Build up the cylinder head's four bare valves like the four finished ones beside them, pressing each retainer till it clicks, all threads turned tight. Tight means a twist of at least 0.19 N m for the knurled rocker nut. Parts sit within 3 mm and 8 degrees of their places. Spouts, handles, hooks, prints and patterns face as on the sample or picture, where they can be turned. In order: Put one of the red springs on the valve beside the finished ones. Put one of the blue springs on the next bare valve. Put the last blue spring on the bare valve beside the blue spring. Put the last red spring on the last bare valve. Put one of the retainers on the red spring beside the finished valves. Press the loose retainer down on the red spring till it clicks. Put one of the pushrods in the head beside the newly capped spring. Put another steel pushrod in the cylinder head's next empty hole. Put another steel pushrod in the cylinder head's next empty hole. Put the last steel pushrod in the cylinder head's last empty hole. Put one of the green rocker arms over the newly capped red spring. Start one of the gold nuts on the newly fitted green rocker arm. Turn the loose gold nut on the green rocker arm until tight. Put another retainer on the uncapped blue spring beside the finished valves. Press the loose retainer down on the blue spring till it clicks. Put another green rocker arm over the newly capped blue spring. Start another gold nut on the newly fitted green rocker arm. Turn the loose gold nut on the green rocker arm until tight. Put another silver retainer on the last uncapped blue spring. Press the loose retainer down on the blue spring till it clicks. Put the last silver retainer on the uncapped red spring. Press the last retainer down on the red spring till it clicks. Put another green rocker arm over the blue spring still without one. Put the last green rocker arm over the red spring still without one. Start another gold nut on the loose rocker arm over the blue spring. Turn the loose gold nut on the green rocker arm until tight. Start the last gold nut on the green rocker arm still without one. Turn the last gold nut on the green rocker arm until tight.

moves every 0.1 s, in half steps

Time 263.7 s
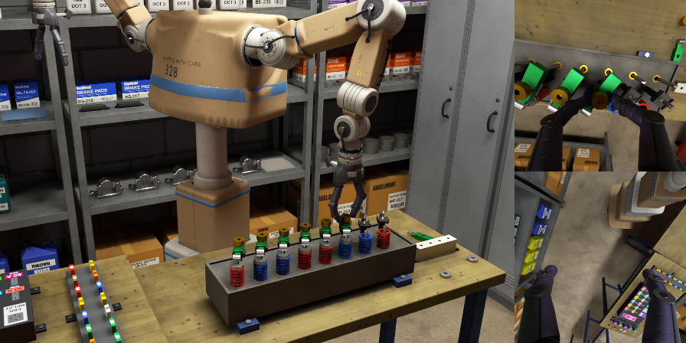C521 R346565647499600500578501438126t500426646i500574647e365492700 L558650555500600500575500566031t500524646i500476647e573527566

L499496502499382502500
L499498502499380502500
L501498503500378500500
L501498503500380500500
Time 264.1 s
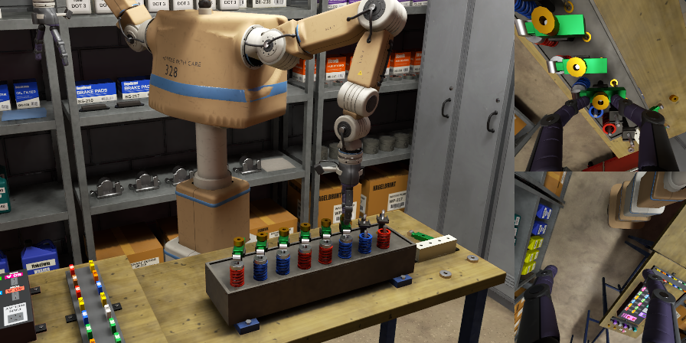C521 R346565647499600500578501438126t500426646i500574647e365492700 L558650554500600500507500600031t500524646i500476647e574527567

L501496503500390500500
L501496503500428500500
hold
hold
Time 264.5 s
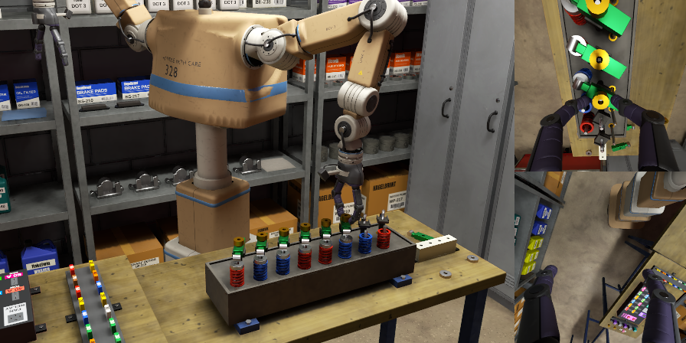C521 R346565647499600500578501438126t500426646i500574647e365492700 L558650554500600500456500590031t500524646i500476647e574528568

hold
Lt500495500i500506500
L498498503500502500500
L498498503500504500500t500495500i500506500
L501498503500508500500t500499500i500506500
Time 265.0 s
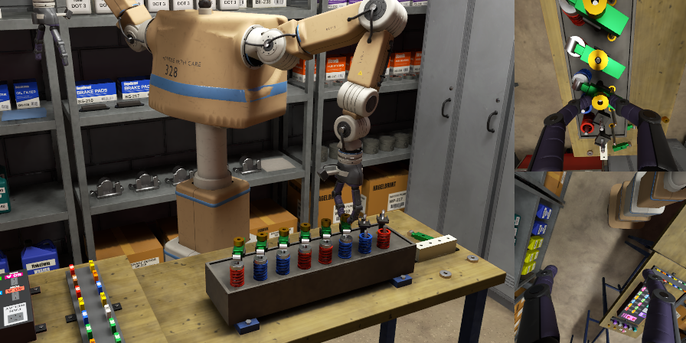C521 R346565647499600500578501438126t500426646i500574647e365492700 L558650555500600500458500591022t500520646i500481647e574528568

L501498503500524500500t500495498i500509497
L501498503498546499500t500489496i500516493
L498498503498578499500t500484493i500522489
L498496503500602500500
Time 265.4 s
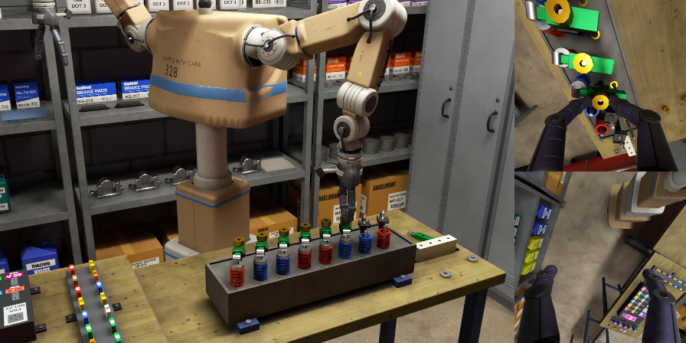C521 R346565647499600500578501438126t500426646i500574647e365492700 L558650554500600500499500600019t500518646i500483646e574528567

L499496504500616500500t500484494i500522490
L501496503500620500500
L501496503500620500500
L499496504500620500500
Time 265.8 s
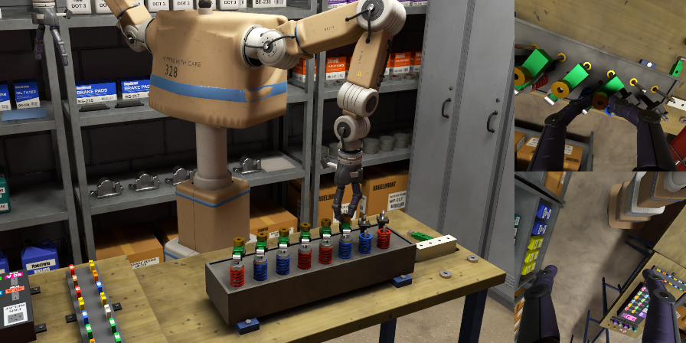C521 R346565647499600500578501438126t500426646i500574647e365492700 L558650555500600500576500565019t500518646i500483646e573527566

L499496504500620500500
L501496503500616500500e498500499
L501496503500618500500
L499496504498618499500
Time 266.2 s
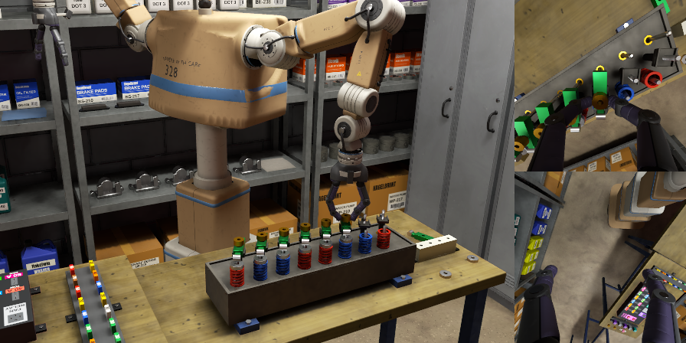C521 R346565647499600500578501438126t500426646i500574647e365493700 L558650555500600500599500483019t500518646i500483646e572526565

L499496504498618499500
L501496503500618500500
L501496503500620500500
L501496503500616500500
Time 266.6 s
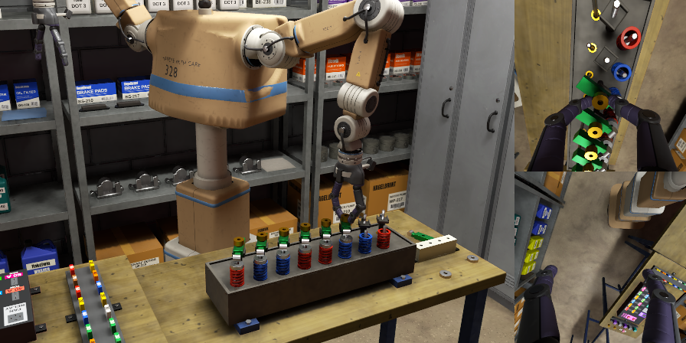C521 R346565647499600500578501438126t500426646i500574647e365492700 L558650555499600500550500414019t500518646i500483646e571526564

L501496503498618499500
L501496503498618499500
L501496503500620500500
L501496503500620500500
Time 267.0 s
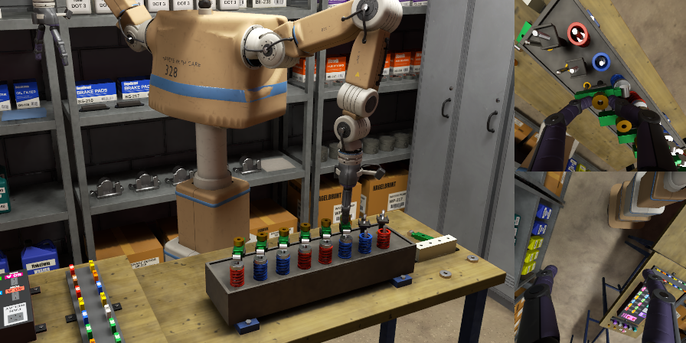C521 R346565647499600500578501438126t500426646i500574647e365492700 L558650555500600500467500406019t500518646i500483646e569525563

L501496503498620499500
L501496503498616499500
L501496503500618500500
L501496503500620500500
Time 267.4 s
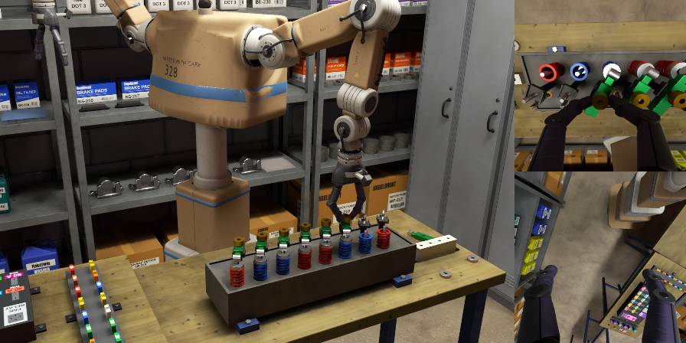C521 R346565647499600500578501438126t500426646i500574647e365492700 L558650555500600500407500464019t500518646i500483646e568525561

L501496503500618500500
L501496503500614500500
L501496503500580500500
L499496502500548500500
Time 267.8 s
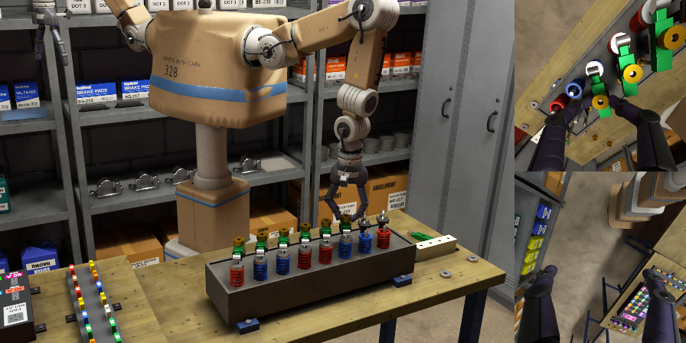C521 R346565647499600500578501438126t500426646i500574647e365492700 L558650555500600500405500532019t500518646i500483646e567525560

L499496502500532500500
L501496503500528500500
L501496503500528500500
L501496503498528499500
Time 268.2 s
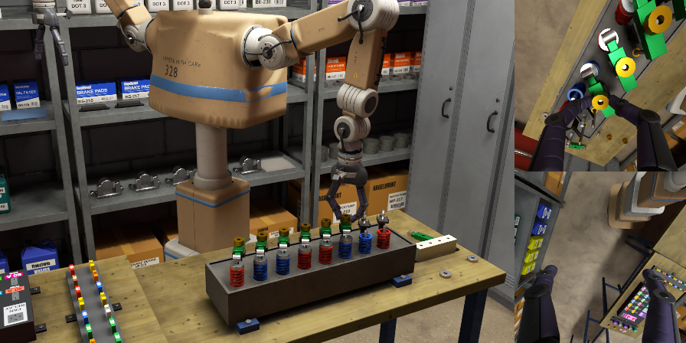C521 R346565647499600500578501438126t500426646i500574647e365492700 L558651555500600500414500552019t500518646i500483646e567525560

L501496503498528499500
L501496503500528500500e474494475
L501496503500520500500e462494464
hold
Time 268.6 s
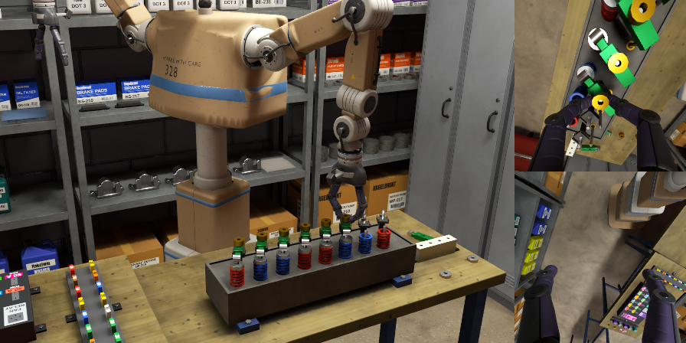C521 R346565646499600500578501438126t500426646i500574647e365492700 L558651555501600500424500565019t500518646i500483646e562524555

hold
L501496503499500502500
hold
hold
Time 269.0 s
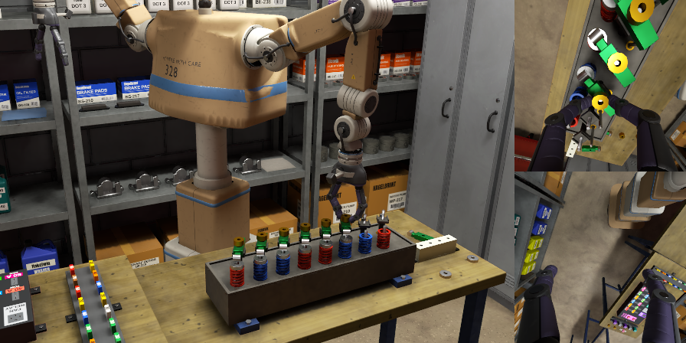C521 R346565647499600500578501438126t500426646i500574647e365492700 L558651555500600500424500565019t500518646i500483646e562524555

Lt500486495i500520492
L499496502500496500500t500494498i500509497
L499496502500482500500t500501500i500499500
L501496503500464500500t500503500i500498500
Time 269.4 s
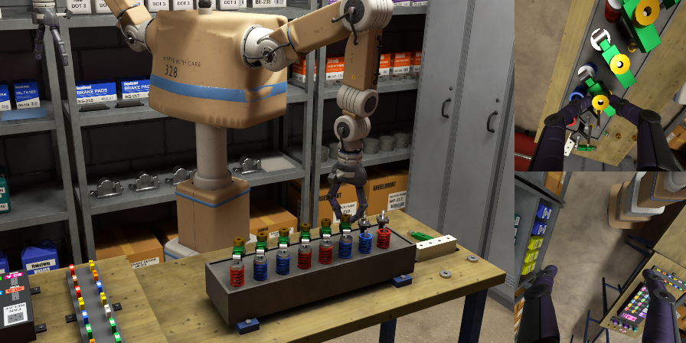C521 R346565647499600500578501438126t500426646i500574647e365492700 L558650554500600500419500558022t500520646i500481647e562524555

L499496504500434500500t500504500i500496500
L499498504500406500500
L499498504500392500500
L501496503500388500500i500498500
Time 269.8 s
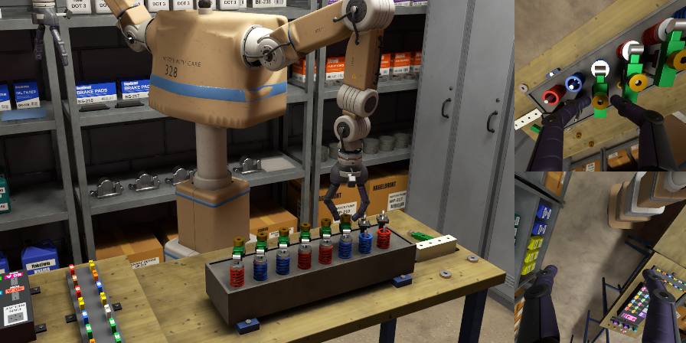C521 R346565647499600500578501438126t500426646i500574647e365492700 L558650555500600500400500493029t500523646i500478647e563524556

L501496503500390500500
L499498502500390500500
L499498504500388500500
L499498504500390500500t500501500
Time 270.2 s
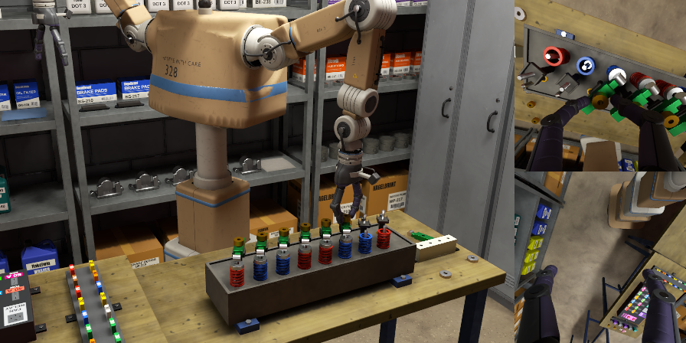C521 R346565647499600500578501438126t500426646i500574647e365492700 L558650555500600500437500423030t500523646i500477647e565524558

L501496503500390500500
L499496502500388500500
L501496503501388498500
L499498504500388500500e502502501
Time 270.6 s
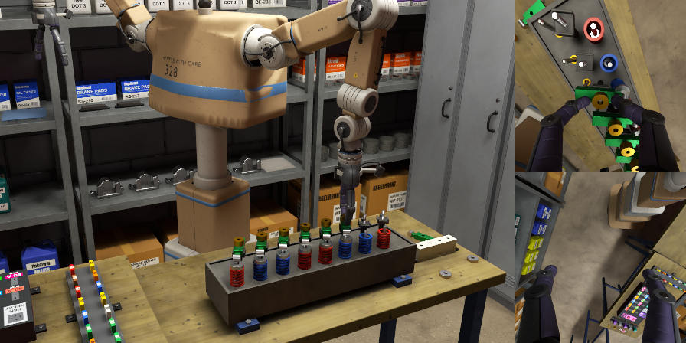C521 R346565647499600500578501438126t500426646i500574647e365492700 L558650555500600500514500401031t500524646i500477647e566524559

L501498503498390499500
L501496503500390500500
L499496502500388500500
L499498502500390500500
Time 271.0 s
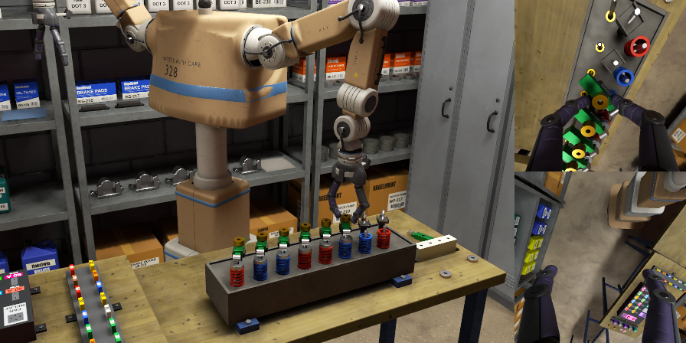C521 R346565647499600500578501438126t500426646i500574647e365492700 L558650555500600500582500442031t500524646i500477647e567524560

L499498502500388500500
L501496503500390500500
L501496503500390500500
L501498503500396500500
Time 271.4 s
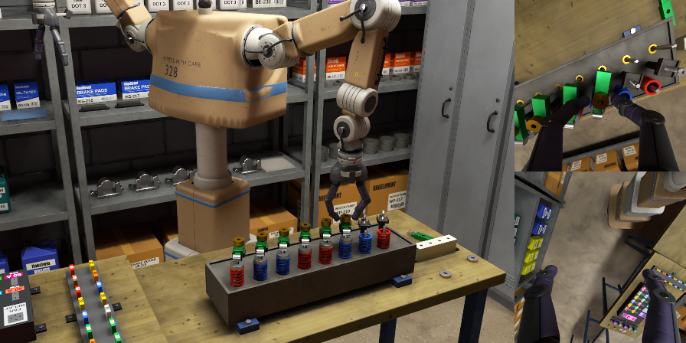C521 R346565647499600500578501438126t500426646i500574647e365492700 L558650555500600500598500520031t500524646i500477647e568525561

L501498503500434500500
hold
hold
hold
Lt500495500i500505500
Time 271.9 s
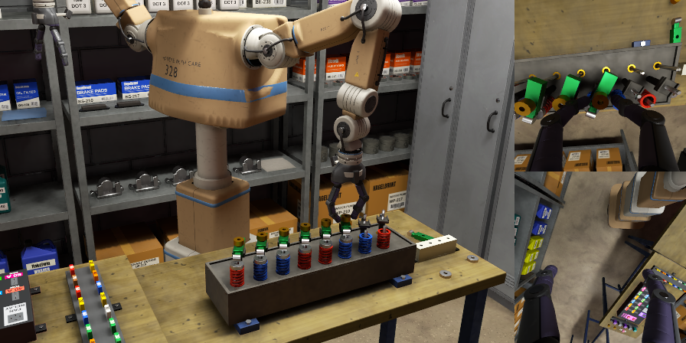C521 R346565647499600500578501438126t500426646i500574647e365492700 L558650555500600500592500538030t500524646i500477647e569525562

L499498504500502500500
L499498504500504500500t500495500i500505500
L499498502500508500500t500495500i500505500
L499496502500522500500t500491497i500514495
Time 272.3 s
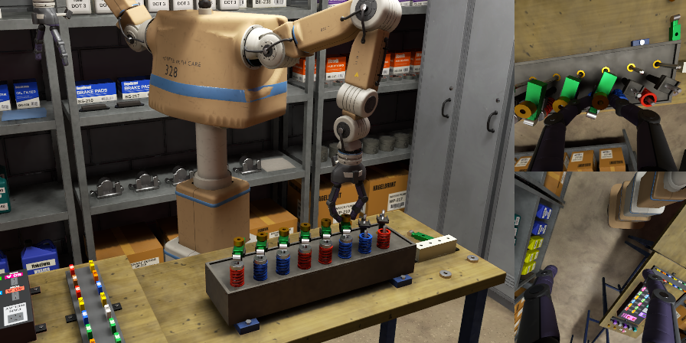C521 R346565647499600500578501438126t500426646i500574647e365492700 L558650555500600500594500533021t500519647i500482647e569525562

L499496502500540500500t500473486i500538478
L501498503500566500500t500459472i500553455
L501498503499588502500t500457468i500555448
L498496503499598502500t500457468i500556448
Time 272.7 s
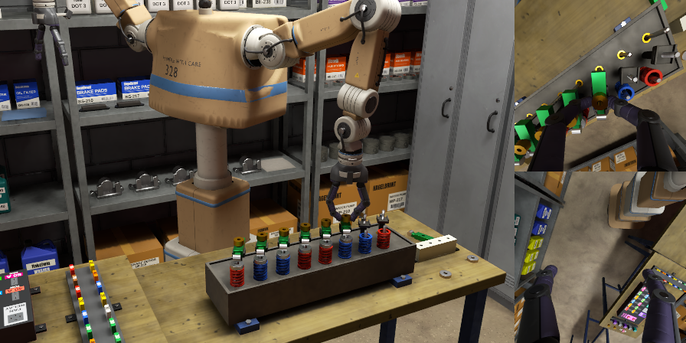C521 R346565647499600500578501438126t500426646i500574647e365492700 L558651555499600500598501481017t500516645i500483646e568525561

L498496503498600499500
L498494503498600499500t500458469
L498494503500600500500
L498496503500602500500
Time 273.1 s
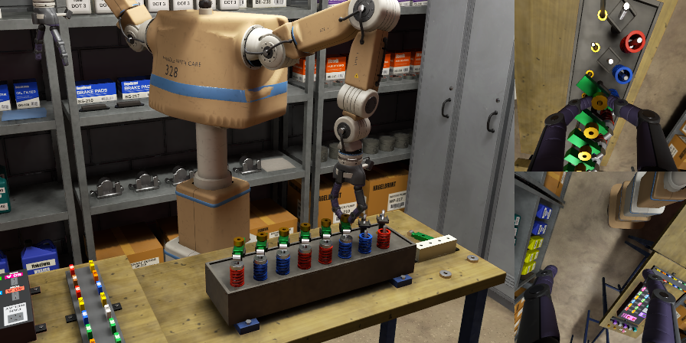C521 R346565646499600500578501438126t500426646i500574647e365493700 L558651554500600500560500420017t500516645i500483646e567525560

L498496503500602500500
L499494504500600500500
L499494504498600499500
L499496504498602499500
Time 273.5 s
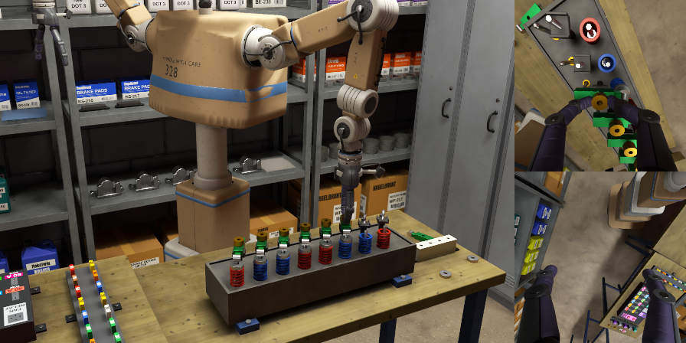C521 R346565646499600500578501438126t500426646i500574647e365493700 L558651554500600500490500400017t500516645i500483646e566525559

L499494504500598500500
L499494504500594500500
L499496504500582500500
L499494504500572500500
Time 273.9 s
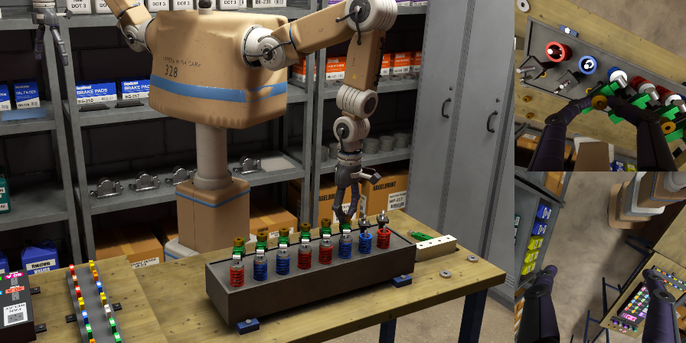C521 R346565647499600500578501438126t500426646i500574647e365492700 L558651554500600500432500427017t500516645i500483646e565525558

L499494504500564500500
L501496506499556502500
L502494504499550502500
L501494503500542500500e491496492
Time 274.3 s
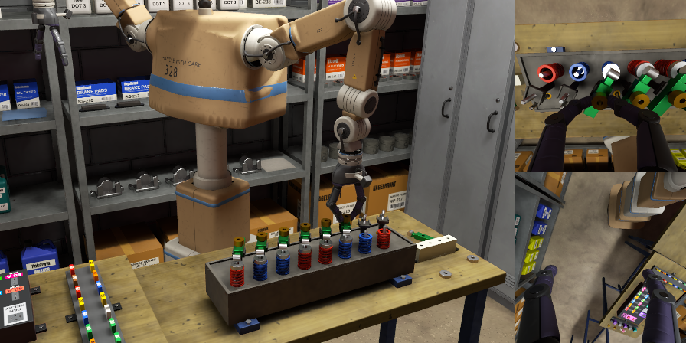C521 R346565647499600500578501438126t500426646i500574647e365493700 L558651554500600500409500459017t500516645i500483646e564524557

L501494503498534499500
L501494503498522499500
hold
hold
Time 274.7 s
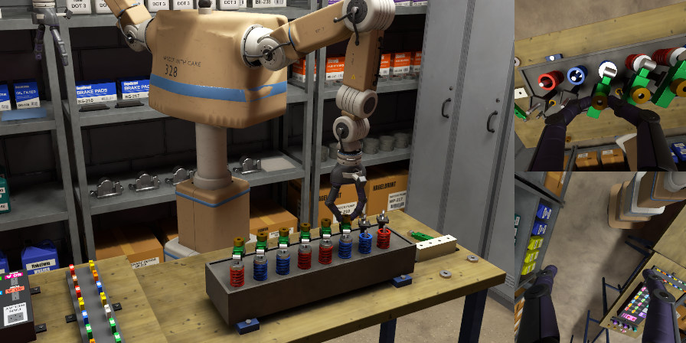C521 R346565647499600500578501438126t500426646i500574647e365492700 L558651555500600500405500470017t500516645i500483646e563524556

Lt500466480i500549465
L502496504t500487495i500520492
Lt500501500i500499500
Lt500503500i500497500
Lt500503499i500496500
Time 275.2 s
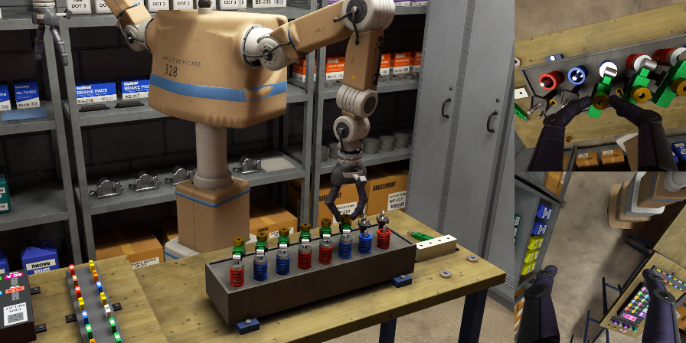C521 R346565647499600500578501438126t500426646i500574647e365492700 L558651555500600500404500471024t500521646i500480646e563524556

hold
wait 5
Lt500501501i500499500
L499496502
L499492502t500502501i500498500
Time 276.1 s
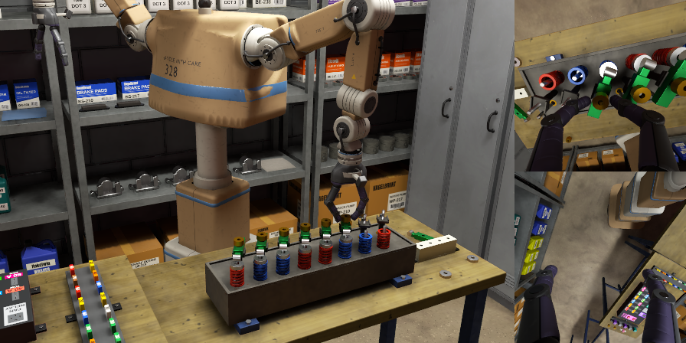C521 R346565647499600500578501438126t500426646i500574647e365492700 L558651555500600500404500471028t500523645i500478646e563524556

L499490504i500499500
L499482504
L501472503
L501460503
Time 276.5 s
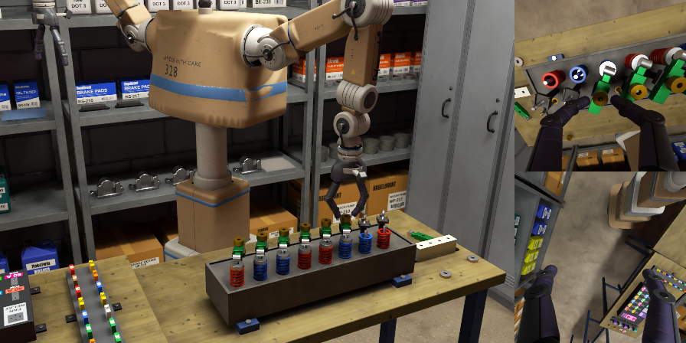C521 R346565647499600500578501438126t500426646i500574647e365492700 L558647555500600500404500471030t500524646i500477646e562521557

L498454503
L501460503
L501474503
L501486503
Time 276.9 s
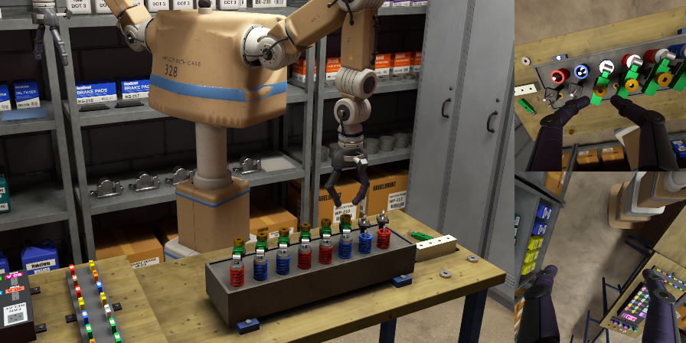C521 R346566647499600500578501438126t500426646i500574647e365492700 L558640555501600500404500471030t500524646i500477646e559513560

hold
hold
hold
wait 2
B495502499
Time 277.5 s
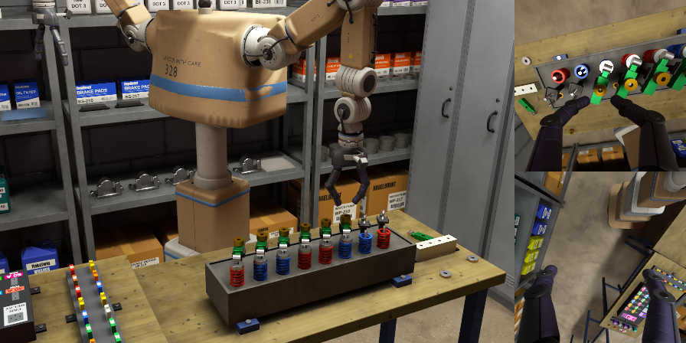C521 R346565647499600500578501438126t500426646i500574647e365492700 L558639555500600500404500471030t500524646i500477646e559513560

B487504498
B478507497
B470510496
B461514494
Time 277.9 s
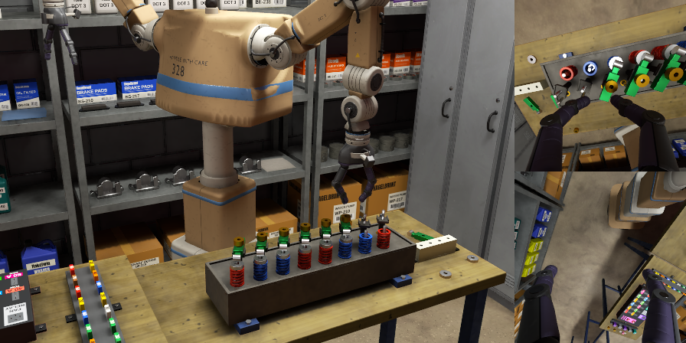C521 R353566653500600500578501437126t500426646i500574647e373492707 L565639559501600500404501472030t500524646i500477646e566513564

B454516493
B448518492
B442520492
B438522491
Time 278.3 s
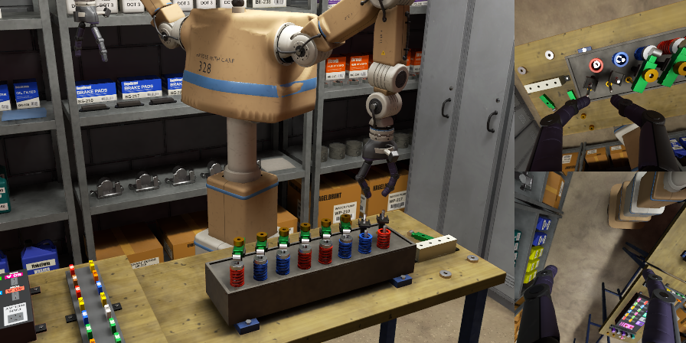C521 R373566667500600501576501435126t500426646i500574647e394492721 L582639569501600500403500474030t500524646i500477646e583513574

B436522491
B433523490
B433524490
B436523491
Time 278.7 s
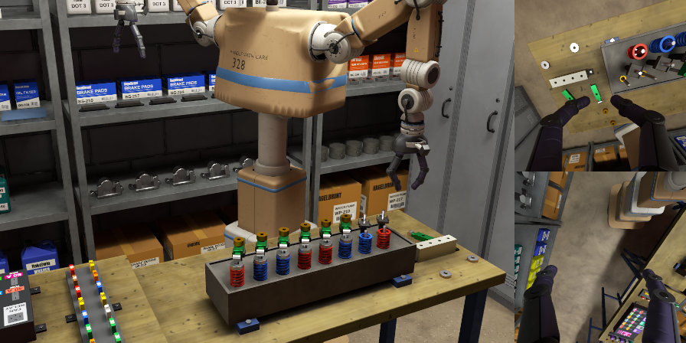C521 R399565686499600500574501433126t500426646i500574647e421492737 L605639581500600500403500477030t500524646i500477646e606513586

B436522491
B442520491
B447519492
B452517493
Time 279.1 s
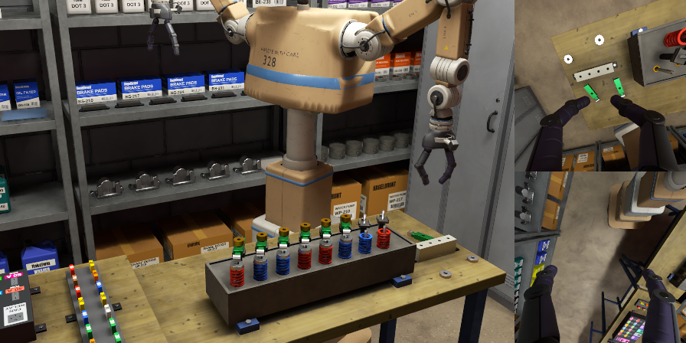C521 R423565701499600500572501431126t500426646i500574647e446492752 L627639592500600500402500479030t500524646i500477646e627513597

B460514494
L496496499 B466511495
B476508497
B485505498
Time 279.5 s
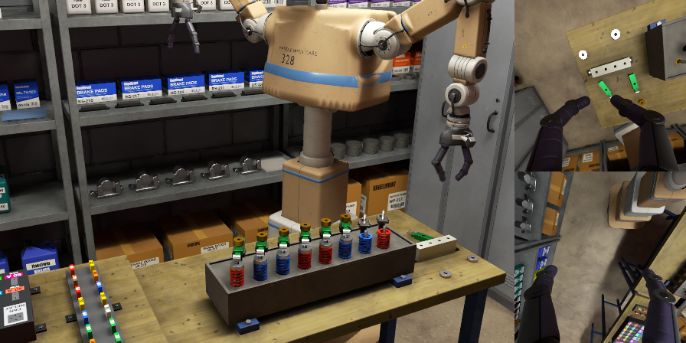C521 R437565711499600500571501430126t500426646i500574647e461492761 L639639598500600500402500481030t500524646i500477646e639513602

hold
hold
hold
hold
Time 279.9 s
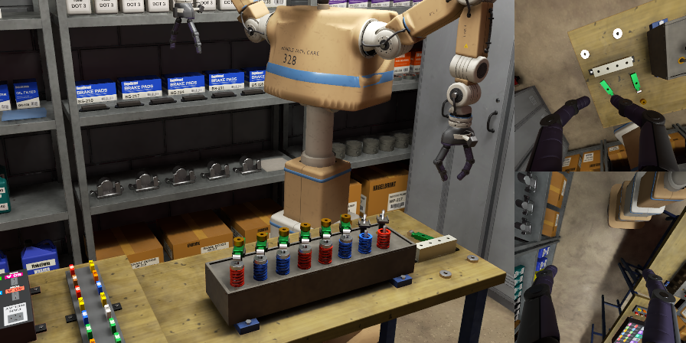C521 R438566711500600501571501430126t500426646i500574647e462492762 L639639598500600500402500481030t500524646i500477646e641513603

hold
hold
hold
hold
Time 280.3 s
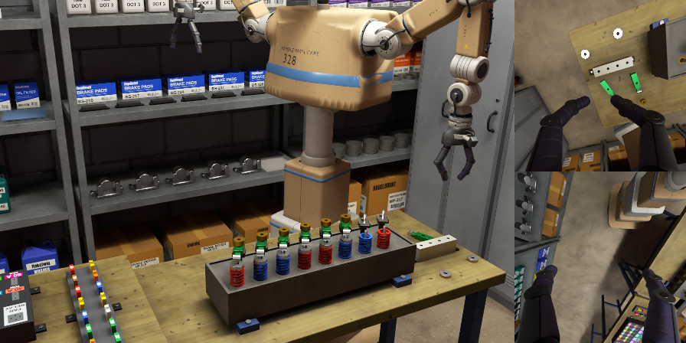C521 R438565711499600500571501430126t500426646i500574647e462492762 L640639598500600500402500481030t500524646i500477646e641513603

hold
L495512487500494500500t500505500i500495500
L491528467500488500500
L489544449500482500500
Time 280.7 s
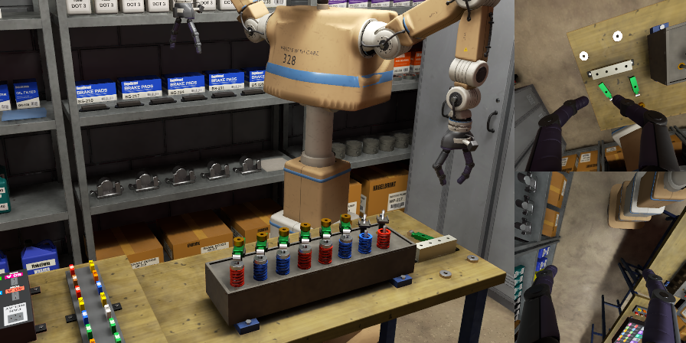C521 R438566711500600500571501430126t500426646i500574647e462492762 L639642594500600500403500477037t500527646i500474646e641516601

L485558437500478500500i500498500
L482566431500478500500
L481568433498478499500
L482572434497478501500
